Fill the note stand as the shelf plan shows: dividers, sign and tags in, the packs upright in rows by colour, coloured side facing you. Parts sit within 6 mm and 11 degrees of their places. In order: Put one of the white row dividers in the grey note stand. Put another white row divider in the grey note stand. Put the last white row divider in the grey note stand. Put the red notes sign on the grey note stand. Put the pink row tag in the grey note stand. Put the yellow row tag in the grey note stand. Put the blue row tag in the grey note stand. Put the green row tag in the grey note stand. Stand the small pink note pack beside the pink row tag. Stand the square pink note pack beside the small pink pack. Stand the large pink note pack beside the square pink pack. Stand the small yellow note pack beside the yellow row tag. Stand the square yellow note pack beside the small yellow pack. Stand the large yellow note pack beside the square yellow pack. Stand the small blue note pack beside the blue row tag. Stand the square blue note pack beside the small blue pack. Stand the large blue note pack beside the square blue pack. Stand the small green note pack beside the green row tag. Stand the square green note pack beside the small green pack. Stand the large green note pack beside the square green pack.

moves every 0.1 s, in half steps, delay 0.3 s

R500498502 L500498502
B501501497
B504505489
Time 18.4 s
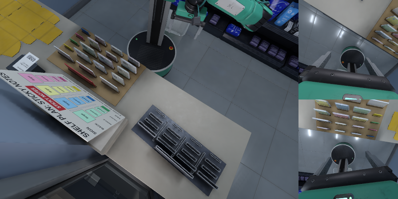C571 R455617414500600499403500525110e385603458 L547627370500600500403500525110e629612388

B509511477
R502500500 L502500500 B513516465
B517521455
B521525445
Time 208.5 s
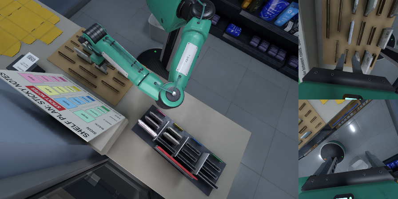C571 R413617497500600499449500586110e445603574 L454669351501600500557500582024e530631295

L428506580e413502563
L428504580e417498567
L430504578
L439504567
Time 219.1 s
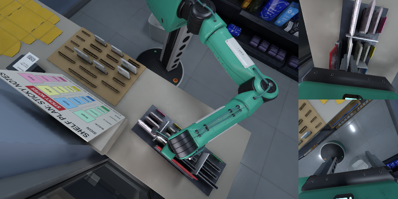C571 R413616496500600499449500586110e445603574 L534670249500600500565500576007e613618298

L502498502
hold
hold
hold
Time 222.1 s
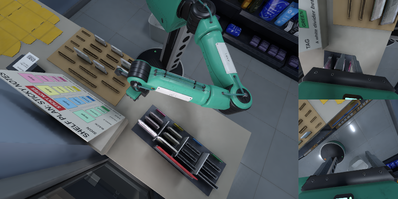C571 R413617497500600499449500586110e445603574 L497662308500600499561500579024e587622289

L442508599500496502500e392506503
L442508599
L442510597500496500500
L442510597
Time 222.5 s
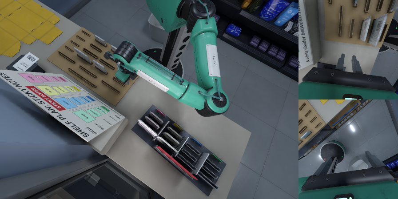C571 R413617496500600499449500586110e445603574 L484665329500600500559500580024e566625287

L442510597502498500500
L442510597502498502500
L442510597500498502500e393506545
L442510597e394502553
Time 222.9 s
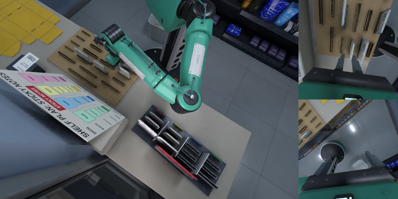C571 R413617497500600499449500586110e445603574 L471667350500600499557500582024e541628291

L441508595
L442508597
L442508597
L444510597
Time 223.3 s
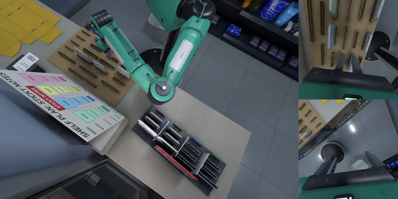C571 R413617497500600499449500586110e445603574 L458669370500600499556500583024e518629300

L443510593
L447508589
L456506576e443498569
L466504555e462494549
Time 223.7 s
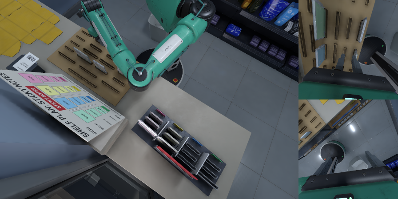C571 R413617497500600499449500586110e445603574 L445672391500600499556500583024e498631316

L480502532
hold
hold
hold
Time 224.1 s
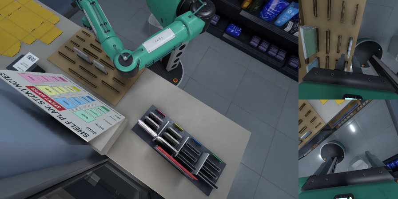C571 R413617497500600499449501586110e445603574 L435673408500600499556500583024e486630330

L502498500
hold
hold
L504498498
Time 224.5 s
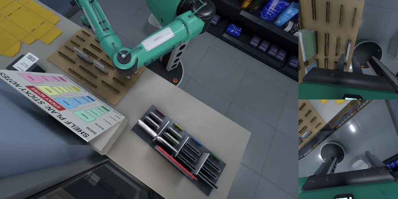C571 R413617497500600499449500586110e445603574 L434674409500600500556500583024e485630331

hold
hold
hold
L504520498
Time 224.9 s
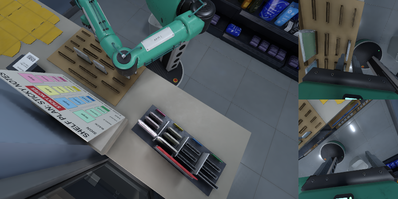C571 R413617497500600499449501586110e445603574 L434674409500600500556500583024e485630331

L504540496
L504554498
L504554498
L504544500
L504532500
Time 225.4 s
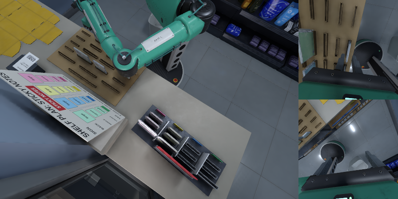C571 R413617497500600499449501586110e445603574 L435678409500600500556500583024e485633331

L502514500
hold
hold
L504498500500502500476
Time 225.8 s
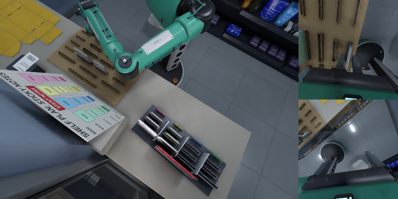C571 R413617497500600499449501586110e445603574 L435688409500600500556500583024e486638331

hold
hold
hold
hold
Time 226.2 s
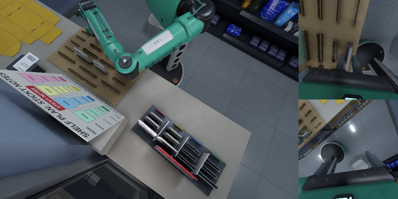C571 R413617497500600499449501586110e445603574 L435688409500600500556500583020e486639331

hold
L502484500
L502466500
L506444496
L511430489
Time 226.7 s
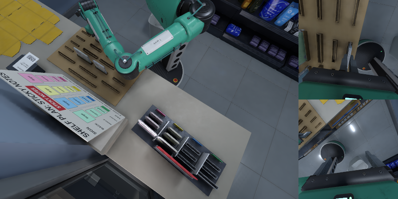C571 R413617497500600499449501586110e445603574 L435688409500600500557500582007e486639331

L524422472
L537422457e525458458
L546440446e534466451
L551460442e544460444
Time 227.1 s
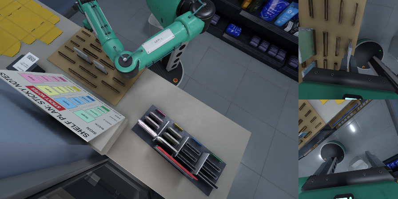C571 R413617497500600499449501586110e445603574 L436676407500600500557500582007e486634330

L561472431e561456431
L568476420e574468428
L573484416e583490429
L573488414e589500433
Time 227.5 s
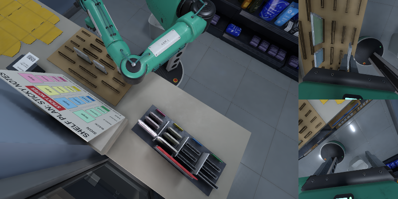C571 R413617497500600499449501586110e445603574 L445665396499600500557501582007e493626320

L575498414e599506434
L573496414500502498500
L575498414
L573500414500502500500
